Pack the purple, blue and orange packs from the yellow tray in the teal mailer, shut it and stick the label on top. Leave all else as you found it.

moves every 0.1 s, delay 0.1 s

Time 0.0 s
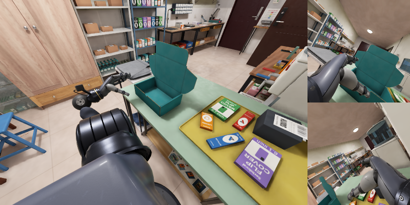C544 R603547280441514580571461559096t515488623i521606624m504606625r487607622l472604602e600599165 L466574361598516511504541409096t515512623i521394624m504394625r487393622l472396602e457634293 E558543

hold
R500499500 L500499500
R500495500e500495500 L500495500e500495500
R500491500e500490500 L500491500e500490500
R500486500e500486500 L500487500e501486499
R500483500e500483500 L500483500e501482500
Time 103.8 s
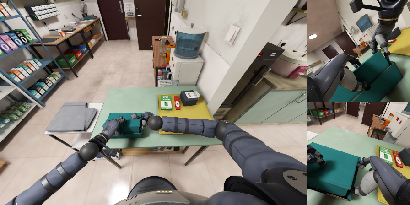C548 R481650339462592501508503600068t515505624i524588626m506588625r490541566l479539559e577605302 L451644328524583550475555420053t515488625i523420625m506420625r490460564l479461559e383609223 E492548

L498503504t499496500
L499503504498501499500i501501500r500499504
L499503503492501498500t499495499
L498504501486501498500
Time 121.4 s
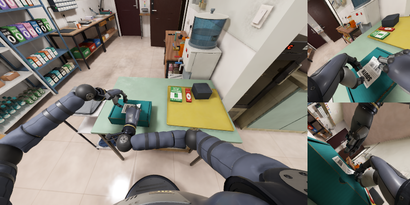C548 R473625344523565573489428568000t515540624i524551626m506552624r490543556l478542551e546614296 L454618352525597501462511408023t515472624i524434626m506434625r490460566l479461560e380587269 E492548

L514514498
L506516499
Rt504511496i499495498m499494497 L503516500500500500500
L501516500
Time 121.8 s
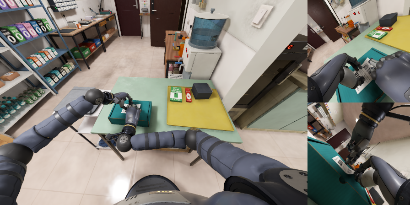C548 R472625344523565573489428568000t514540624i524551626m506552624r490543556l478542551e545614296 L460624352525597501462511408023t515472624i524434626m506434625r490460566l479461560e384591271 E492548

L500515500
L500509501
hold
R500501501499500500500 Lt499500501
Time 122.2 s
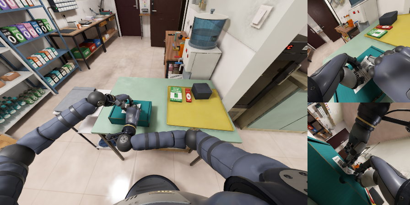C548 R473625345523565573488428568000t515540624i524551626m506552624r490543556l478542551e546614297 L460627352525597501462511408023t516472624i524434626m506434625r490460566l479461560e385593271 E492548

hold
R499500500t503509497i499496498m500496498
R499499500t501503499i499499499m500499499 L500510500
R500498501t500499500i500501500m500501500 L500511500
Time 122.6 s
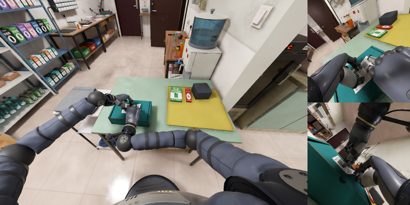C548 R473625344523565572488428568000t515540624i525551625m506553624r490543556l478542551e546614297 L460627352525597501462510408023t516472624i524434626m506434625r490460566l479461560e385592271 E492548

R501497501t500498500i500502500m500502500
R501496501t500497500i500503500m500503500
R502496501t499496500i500505500m500504500
R504496501t498488500i500513500m500510501r500500503l500500503e503503497 Lt498500501
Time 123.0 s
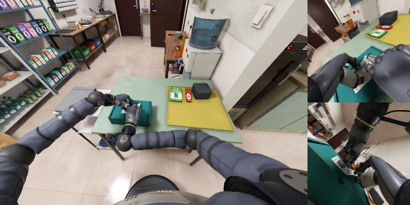C548 R473624344523565572488428569003t517537624i524554625m506556624r490543556l478542551e546614297 L460627352525597501462510408023t516472624i524434626m506434625r490460566l479461560e385592271 E492548

R509497500t496487500r500499504l500499503e507507493
R513498499t495488499r500498507l501498506e512506494
R516498498t492491499m500503500l500499503 Lt497500500
R517498497t489492499r500501503l500500503
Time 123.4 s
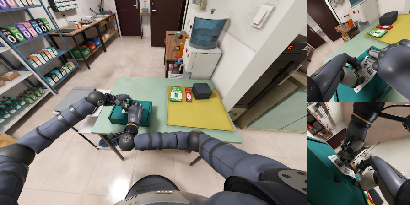C548 R477624344523565572488428569024t520526624i524566625m506565625r490541562l479540556e549616295 L461627352525597500462510408023t518472625i524434626m506434625r490460566l479461560e386592271 E492548

R510499499t494497500i499500500r500500502l500500502 Lt495501500
Rt500505501r500500502 Lt496502500
Rt503507501
Rr500499501l500500501
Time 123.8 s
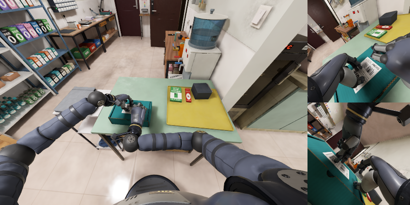C548 R480623343523565572488428569027t512523624i523566625m506566625r490541565l478540558e553616295 L460627352525597501462510408022t516471624i524434626m506434625r490460566l479461560e385593271 E492548

R500501502 Lt496502500
Rl501499501 Lt495502500
R500502503
R499502504
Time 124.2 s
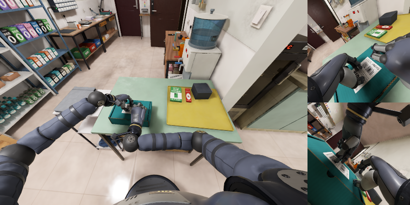C548 R480623344523565572489428568023t515527624i523566625m506566625r490540566l479539559e553616295 L460627352525597501462510408022t516471624i524434626m506434625r490460566l479461560e385593271 E492548

Lt495502501
hold
Lt495503501
hold
R500498502 L499510501
R500492502 L499507501
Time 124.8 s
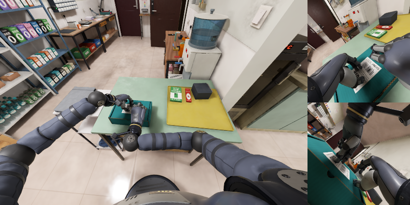C548 R480624344523565572489428568023t515527624i523566625m506566625r490540566l479539559e552616295 L461627352525597501462511408022t515471624i524434626m506434625r490460566l479461560e385593271 E492548

R499490503497499502500 L499504501
R498494505492497506500 L499500501
R497498507487494509500 L498495500t495503500
R497500507486493510500 L499488500
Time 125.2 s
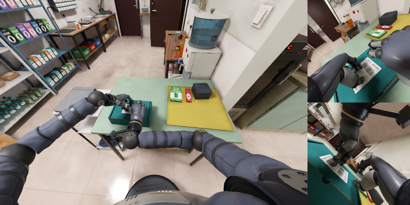C548 R479620344518570569490432572023t515527624i523566625m506566625r490540566l479539559e553615295 L461627352525597500462510408023t514472625i524434626m506434625r490460566l479461560e385592271 E492548

R498499506486493510500e511497503 L499486500t502500500
R498499506486494510500 L497492501500500498500t504498500
R498500507486494510500 L494497501499500496500
R497501507486493510500 L493499501499500496500
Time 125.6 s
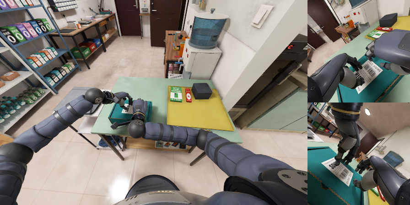C548 R477621347501585553491447584023t515527624i523566625m506566625r490540566l479539559e557615296 L460622352526597500462511408025t513474625i524434626m506434625r490460566l479461560e384591271 E492548

R497500507486493511500 L493500501499500496500e495496496
R498501507486493510500 L494500501500501496500
R498501507486493510500 L494499501500501497500
R498501507486494510500 L494499501499500497500
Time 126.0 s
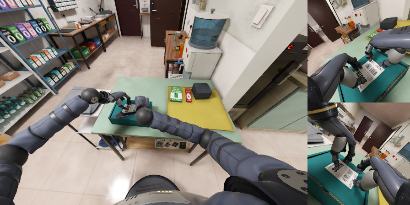C548 R475621349482593533489465593023t515527624i523566625m506566625r490540566l479539559e562614296 L457622352532595499462512408024t514473625i524434626m506434625r490460566l479461560e382590269 E492548

R498501508486494510500 L494499502499500496500
R498501508486493510500 L494499501499500496500
R498504506489495509500 L495502501499500497500
R499511503494498505500 L498510501
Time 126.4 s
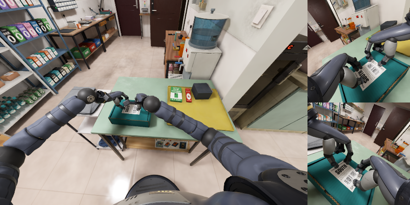C548 R474622351466594510483484597023t515527624i523566625m506566625r490540566l479539559e565613297 L455622353537593498462513408024t514473625i524434626m506434625r490460566l479461560e381589267 E492548

R500516500e505502497 L500515500
R500516499e504503497 L500516499
R500511500 L500511499
R500509499500500499500 L500506500
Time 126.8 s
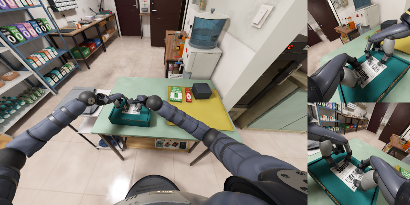C548 R473626352462592504482488598023t515527624i523566625m506566625r490540566l479539559e566614296 L454627353538592497462513408023t515472625i524434626m506434625r490460566l479461560e382591266 E492548

hold
Rt500501500i500499500m500499500
Rt500505499i500497499m500497499r500501498l500500499 L501506501t500501500
R500499501t500504499r500500498 L500496500t500510500i500492500m500493500
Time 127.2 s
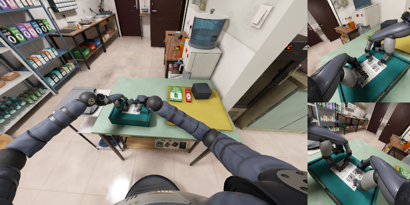C548 R473627352462592505481487597022t516529624i523566625m506567625r490540566l479539559e566614296 L454627354538593498462513408022t515471624i524434626m506434625r490460566l479461560e381592267 E492548

R501479501t499498500i500503500m500502500r500500499 L499476500t500513500i500491500m500491500
R508463496t499489501i500509501m500508501r500500501l500500501 L490461498t500510500
R522464485t499487501i500511501m500510501r500500502 L474464490t500503500
R533473478 L461474485t500499500
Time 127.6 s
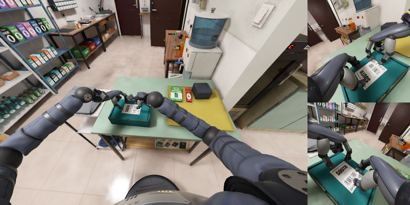C548 R475619351462593504482488598025t515528624i523568625m506568625r490540565l479539559e567611297 L452618352538593497462513408042t515482624i524426626m506426625r490460566l479461560e380588266 E492548

R538480476 L456480485
R540483476e537495490 L455483485
R541484476e539492489 L455484485
R533487480 L463486488
